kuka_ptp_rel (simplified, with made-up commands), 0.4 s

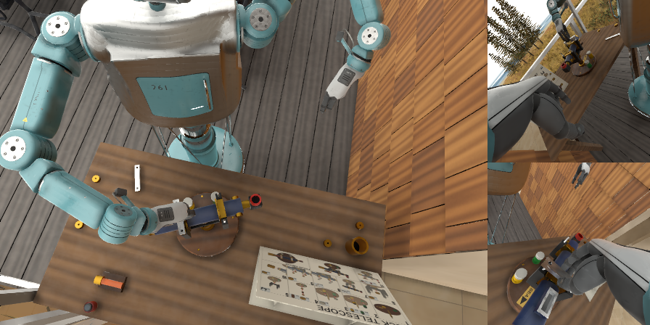R joints 82 24 -85 79 111 -64 -52, 469 -23 241, -4 2 -100, -17 99 2, 13, tips 16 32 124, 24 59 126, 6 59 125. L joints 67 140 -85 129 138 -50 -73, 172 460 305, 0 0 -100, -77 64 0, 33, tips 15 -14 124, 15 -80 125, 6 -44 74. Torso joints 401. Base. Camera 640 125 1122, -34 6 -94, 10 99 2

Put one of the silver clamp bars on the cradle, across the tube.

R: PTP_REL {A1 -1.03, A2 -0.07, A3 -0.14, A4 -0.35, A5 -0.52, A6 0.57, A7 -0.66}
R: GRIP(0.0)
L: GRIP(33.4)
